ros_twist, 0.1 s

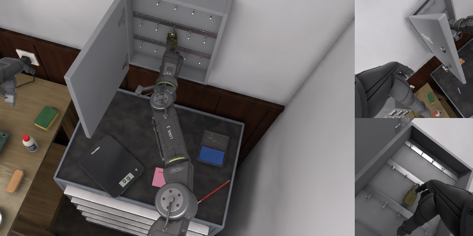R 844 -82 424, 79 15 -60, 61 -3 79, 61, tips 13 -11 103, 13 89 104, 5 37 63, -8 34 55, -18 33 50. L 525 220 575, 0 0 -100, -100 0 0, 81, tips 13 10 103, 18 -89 104, 3 -89 105, -11 -90 102, -24 -88 86. Camera 170 -210 1351, 45 4 -89, 26 -96 9

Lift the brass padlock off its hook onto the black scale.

right_twist: {linear: {x: 0.040, y: 0.001, z: -0.003}, angular: {x: 0.00, y: 0.00, z: 0.00}}
right_gripper: {position: 0.061}
right_thumb: {thumb_x: 0.000, thumb_y: 0.000, thumb_z: 0.000}
right_index: {index_x: 0.000, index_y: 0.000, index_z: 0.000}
right_middle: {middle_x: 0.000, middle_y: 0.000, middle_z: 0.000}
right_ring: {ring_x: 0.000, ring_y: 0.000, ring_z: 0.000}
right_little: {little_x: 0.000, little_y: 0.000, little_z: 0.000}
left_twist: {linear: {x: 0.000, y: 0.000, z: 0.000}, angular: {x: 0.00, y: 0.00, z: 0.00}}
left_gripper: {position: 0.081}
left_thumb: {thumb_x: 0.000, thumb_y: 0.000, thumb_z: 0.000}
left_index: {index_x: 0.000, index_y: 0.000, index_z: 0.000}
left_middle: {middle_x: 0.000, middle_y: 0.000, middle_z: 0.000}
left_ring: {ring_x: 0.000, ring_y: 0.000, ring_z: 0.000}
left_little: {little_x: 0.000, little_y: 0.000, little_z: 0.000}
